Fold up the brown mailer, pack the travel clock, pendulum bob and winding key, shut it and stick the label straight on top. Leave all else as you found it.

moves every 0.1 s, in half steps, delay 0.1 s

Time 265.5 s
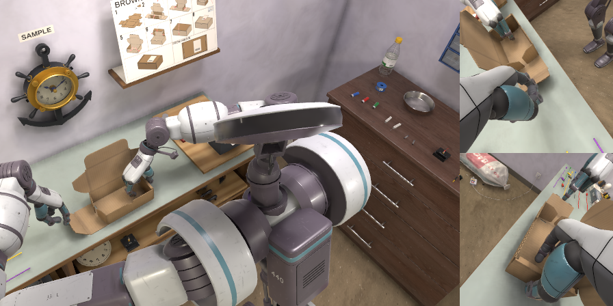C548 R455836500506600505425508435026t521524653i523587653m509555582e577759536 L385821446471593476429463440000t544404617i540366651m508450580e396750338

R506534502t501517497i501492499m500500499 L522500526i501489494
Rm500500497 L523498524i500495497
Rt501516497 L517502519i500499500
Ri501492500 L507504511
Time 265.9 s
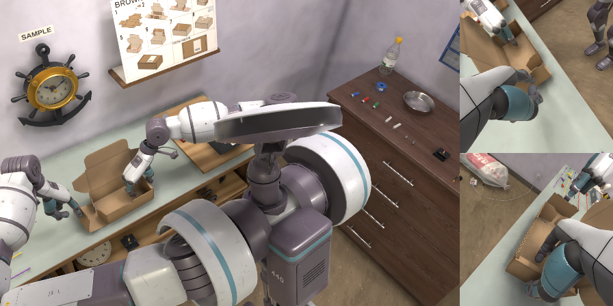C548 R455836500506600504425507434026t522525653i523587653m509555581e577759536 L391820450471593476429463440000t544404617i541349643m508450580e396752341

Li500501501
Li500500499
R506534500t501514498i501493500m500501499 Li500501500
Rt501513498i501494500 L490502497502498496500i500502500
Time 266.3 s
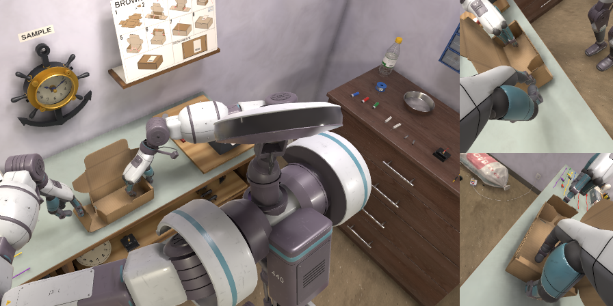C548 R455836500506600504425507434025t522525653i522587653m509555580e578759536 L392820451471593476429462440000t544404617i541353645m508450580e396752342

Rt501512498i501495500 L471500482509498491500i500503501e500484468
Rt500511498i500497500 L458494467515498483500i499505502
Rt500510499i500498500 L460486465522500473500i499504502
Rt500509499 L475486476528500468500i499504502
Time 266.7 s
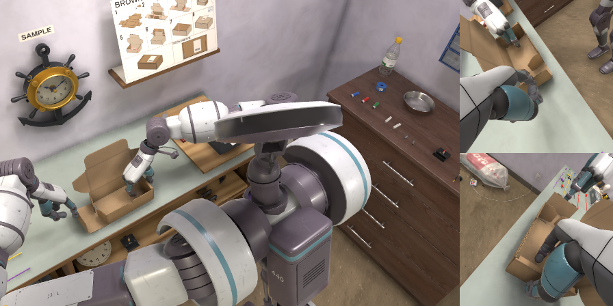C548 R455836500505600504425507434026t522525653i522587653m509556579e578760536 L388819448477595481428470438000t544404617i541358646m508450580e396750336

Rt500510498i500497500 L502498498530500464500i499506503
Rt501513498i501496500 L525510516533500462500i500504502
Rt501514498i501494500 L538518525535500460500
Rt501516498i501492500 L542520527535500460500
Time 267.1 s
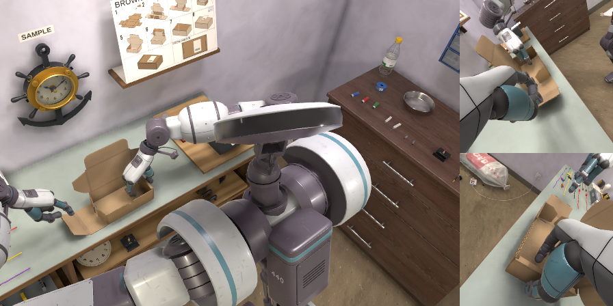C548 R455836500506600504425507434026t521524653i523587653m509556579e578760536 L389817447502600502424503435000t544404617i540364649m508450580e399751328

Rt501516497 L544522529533500460500
L544520529530500464500e522548501
Rt501513498i501495500 L538518527526500470500e520542503
Rt500510499i500498500 L527512520519500479500
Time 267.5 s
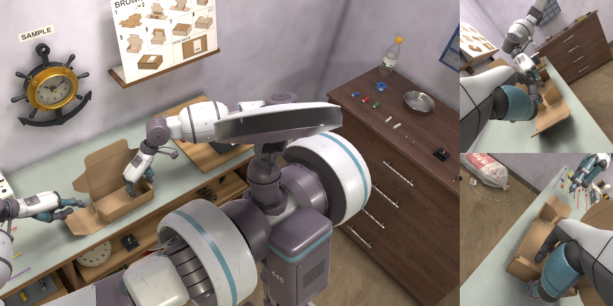C548 R455836500505600504425507434026t521525653i522586654m509556579e578760536 L399820453529592525430539440000t544404617i540364650m508450580e403761327

Rt500508499i500499500 L515510511509500489500
Rt500507499i500500501m500499501
Rt500508499m500499502
Rt500511498i500497500 L498504504500500500500
